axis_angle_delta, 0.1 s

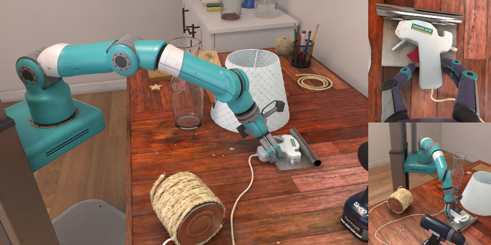R 296 -615 23, 29 -41 -87, -65 -75 14, 51, tips 0 -34 122, 10 31 123, -10 31 123. Camera -403 -882 573, 66 53 -53, 60 -80 -5

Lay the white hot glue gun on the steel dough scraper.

position: -0.2 0.3 0.6; gripper: 6.3; thumb: 0.0 -1.0 0.0; index: 0.0 0.9 0.0; middle: 0.0 0.9 0.1
